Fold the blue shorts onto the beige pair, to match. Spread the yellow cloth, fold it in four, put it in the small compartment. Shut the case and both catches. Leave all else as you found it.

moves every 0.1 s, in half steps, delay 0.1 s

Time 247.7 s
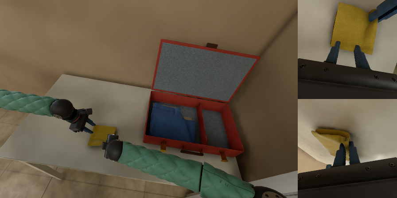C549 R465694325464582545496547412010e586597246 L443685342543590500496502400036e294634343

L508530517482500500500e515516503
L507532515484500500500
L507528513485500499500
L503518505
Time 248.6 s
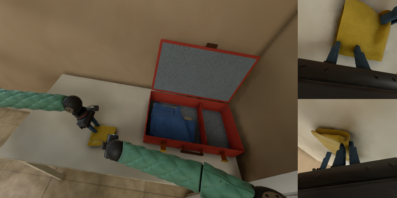C549 R465694325464582545496547412010e586597246 L445694346543589486496486401036e296638343

hold
L500498498
hold
L500500498
L500500498
L502500498
L502500498
hold
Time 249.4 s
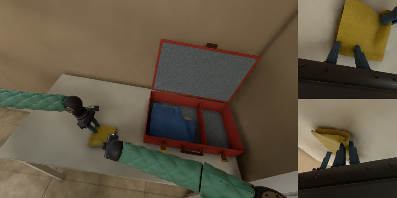C549 R465694325464582545496547412010e586597246 L446694346543589486496486401036e297638343

L500500498
L500500498
hold
L500500498
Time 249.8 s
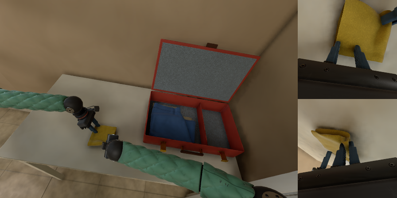C549 R465694325464582545496547412010e586597246 L446695346543589486496486401035e297639343

hold
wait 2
R498498498500500498514
hold
hold
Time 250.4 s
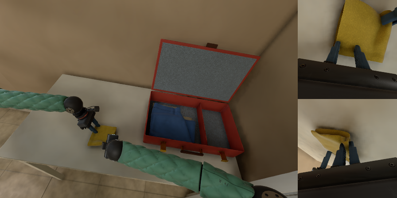C549 R465694325465582545496546411010e585597247 L446695346543589486496486401035e297639343

hold
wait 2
R498498498502502498500
R493498497503504495500
R489500498502504491500
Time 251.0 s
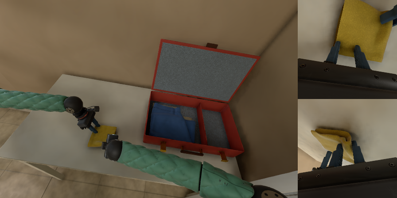C549 R465694325466582545496547412024e585597247 L446695346543589486496486401035e297639343

R487500499504506489500
R486500501503508487500
R485500499503510485500
R484498500504510483500
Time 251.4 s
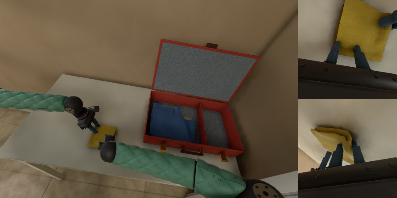C549 R463694325474584548496549413024e583599252 L446695346543589486496486401035e297639343

R482498500506510482500
R484498500505508485500
R485500499505508485500
R485500499505510485500
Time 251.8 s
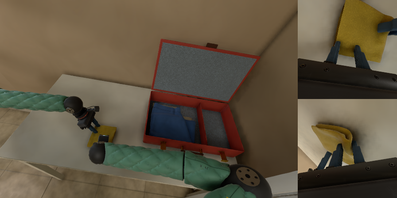C549 R459694326487584552496552415024e577600261 L446695346543589486496486401035e297639343

R485500499505510485500
R487498499503508487500e465498545
R489498498504506489500
R492496500502504491500
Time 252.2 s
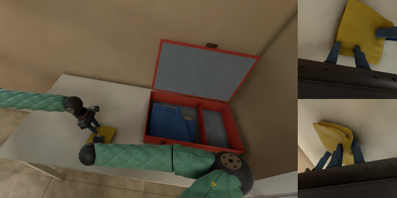C549 R456695326500583555496555417024e569600272 L446695346543589486496486401035e297639343

R498498498
hold
hold
hold
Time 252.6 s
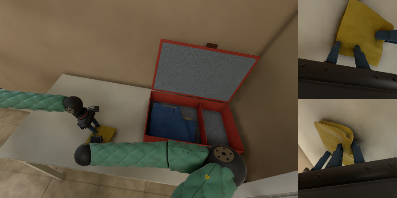C549 R456695326503583556497556417024e568600274 L446695346543589486496486401035e297639343

hold
hold
R500500498
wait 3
R502498500 L500478498
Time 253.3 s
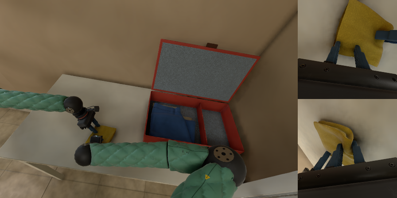C549 R456695326503583556497556417024e567600274 L446695346543589486496486401035e297639343

R504500499 L500458498
R504500499502500500500 L500446500502502500500
R502498500504500501500 L496448501504504499500
R500498500504500501500 L487448507508506500500
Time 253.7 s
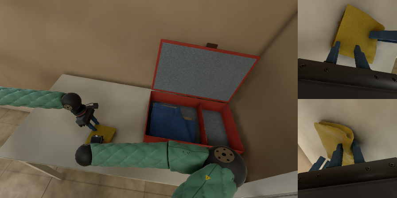C549 R456695326503583556497556418024e568600274 L446687346543589486495487401036e296636343

R500498500504500501500 L476446513510508500500
R500498500504500499500 L466450522508508498500
R502498500506500499500 L457458526508506498500
L452464531508506500500e462474488
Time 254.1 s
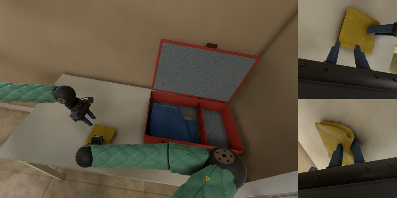C549 R456695327503581559496559419024e568602273 L440677350543589489490493401036e292631343

R500498498504500501500 L448472532508506500500
R500496498504500501500 L451480529506506499500
L456488524506504499500
L474494514
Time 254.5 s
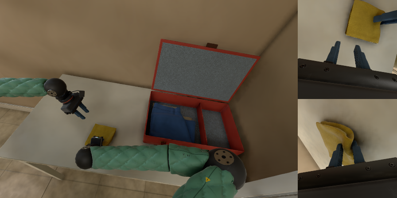C549 R457695327503579561496561421024e569603272 L428672357544590493485499401036e281626338

hold
hold
L502498498
hold
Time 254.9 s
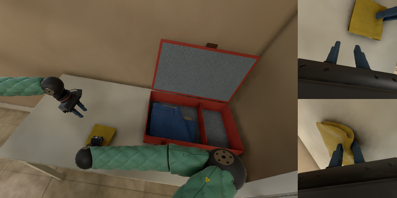C549 R456695327503579561496561421024e569603272 L427672358544590493485499401036e280626337

hold
L502496498
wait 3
R502498498502500500492
hold
hold
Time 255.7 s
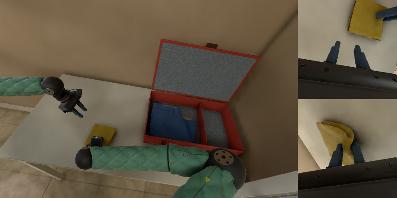C549 R457695327503579562496562421020e569603273 L427672358544590493485499401036e280625337

R500498500500500500493
hold
R500498498500500500496
hold
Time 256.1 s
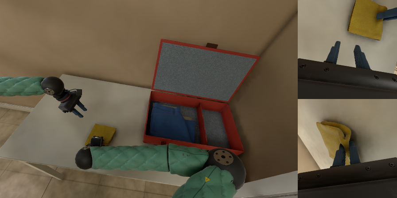C549 R456695327503579562496562421010e569603273 L427672358544590493485499401036e280625337

R502496498500500500496
R502498498
hold
R500502498
hold
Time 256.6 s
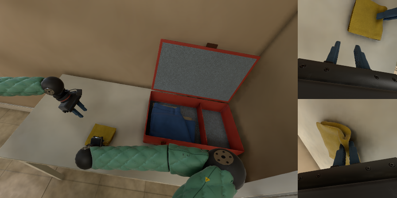C549 R457695327503579562497562421010e569603273 L427672358544590493485499401036e280625337

R502502498
hold
hold
hold
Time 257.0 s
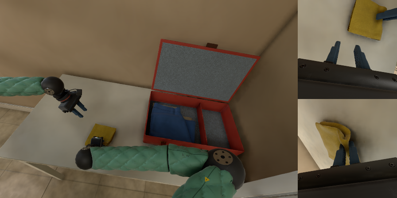C549 R457696327503579562497562421010e569604273 L427672358544590493485499401036e280625337

R500488500496500501500e498482502
R500476502490500502500
R500468502486500501500 L501496496
R500466502484500501500
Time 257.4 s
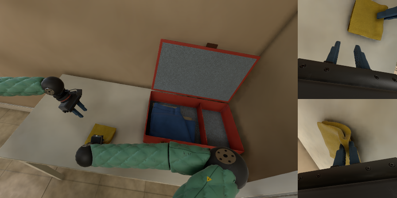C549 R457693327502581558496558419010e569600273 L427672358544590493485499401036e280626337

R500462502480500500500
R503460505478500501500
R504460507478500501500e496448499
R504460509476502501500
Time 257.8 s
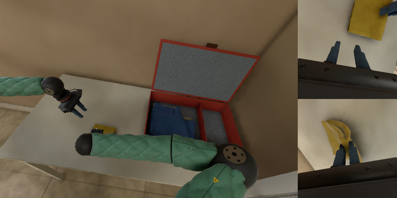C549 R457686328502589546496546411010e568591272 L427672358544590493485499401036e280625337

R505458513476502501500
R505456515474502502500
R505456515474500502500
R507454515476500501500
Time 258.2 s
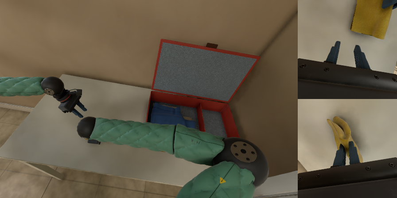C549 R458676332501596527494527404010e566580272 L427672358544590493485499401036e280625337

R507454513476502503500e489478505
R506452511478502503500e489476505
R506450509480500502500
R506448511484500501500
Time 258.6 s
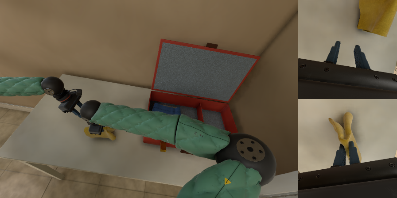C549 R459668335500599514493514401010e565575272 L428672358544590493485499401036e280625337

R508452508486502501500
R508456507487502499500
R505460505488502501500
R505466503490502500500
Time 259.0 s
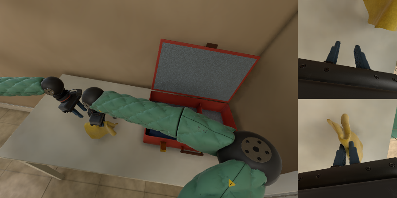C549 R460659337500600504492504400010e564571271 L428672358544590493485499401036e280625337

R504478501
hold
hold
hold
